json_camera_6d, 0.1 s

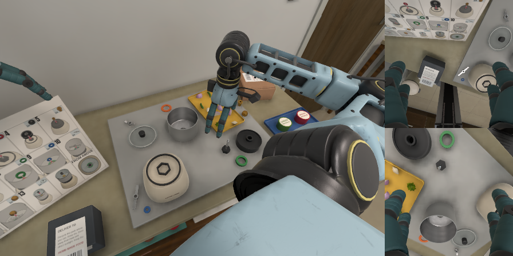R 92 -34 592, 0 64 77, -45 69 -57, 112, tips 19 -66 131, 19 66 131, -19 66 131, -19 -66 131. L -382 -45 389, 0 64 77, 69 -56 46, 112, tips 19 66 131, 19 -66 131, -19 -66 131, -19 66 131. Base. Head -46 50. Camera 652, 0 -64 -77
{"right": {"position": [0.092, -0.034, 0.592], "rotation": [0.892, 0.349, -0.288, -0.452, 0.686, -0.570], "gripper": 0.112, "thumb": [0.019, -0.066, 0.131], "index": [0.019, 0.066, 0.131], "middle": [-0.019, 0.066, 0.131], "ring": [-0.019, -0.066, 0.131]}, "left": {"position": [-0.382, -0.045, 0.389], "rotation": [-0.725, -0.531, 0.439, 0.689, -0.558, 0.462], "gripper": 0.112, "thumb": [0.019, 0.066, 0.131], "index": [0.019, -0.066, 0.131], "middle": [-0.019, -0.066, 0.131], "ring": [-0.019, 0.066, 0.131]}, "base": [0.000, 0.000, 0.000], "head": [-0.810, 0.880]}

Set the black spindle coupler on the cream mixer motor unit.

{"right": {"position": [0.099, -0.024, 0.605], "rotation": [0.904, 0.333, -0.270, -0.428, 0.700, -0.572], "gripper": 0.092, "thumb": [0.019, -0.054, 0.131], "index": [0.019, 0.054, 0.131], "middle": [-0.019, 0.054, 0.131], "ring": [-0.019, -0.054, 0.131]}, "left": {"position": [-0.382, -0.046, 0.389], "rotation": [-0.725, -0.531, 0.440, 0.689, -0.558, 0.462], "gripper": 0.112, "thumb": [0.019, 0.066, 0.131], "index": [0.019, -0.066, 0.131], "middle": [-0.019, -0.066, 0.131], "ring": [-0.019, 0.066, 0.131]}, "base": [0.000, 0.000, 0.000], "head": [-0.810, 0.880]}
